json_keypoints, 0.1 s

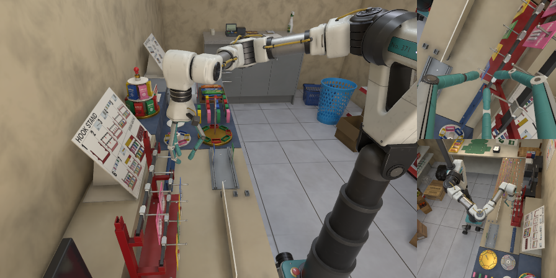R 578 -99 282, 3 0 -100, 100 0 3, 32, tips 0 -22 199, 19 11 200, -19 11 200. Base. Camera 531 526 760, -5 -83 -55, -100 6 0
{"arm": {"points": [574.3, -99.6, 402.2, 552.4, -99.0, 281.4, 604.1, -99.1, 283.1], "thumb": [0.0, -22.2, 199.2], "index": [19.2, 11.5, 199.7], "middle": [-18.9, 11.4, 199.8]}, "base": [0.0, 0.0, 0.000]}

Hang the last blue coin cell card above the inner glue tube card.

{"arm": {"points": [548.0, -156.5, 379.2, 527.0, -157.0, 258.3, 578.2, -157.1, 260.2], "thumb": [0.0, -22.3, 199.2], "index": [19.1, 11.5, 199.8], "middle": [-18.8, 11.3, 199.9]}, "base": [0.0, 0.1, 0.000]}
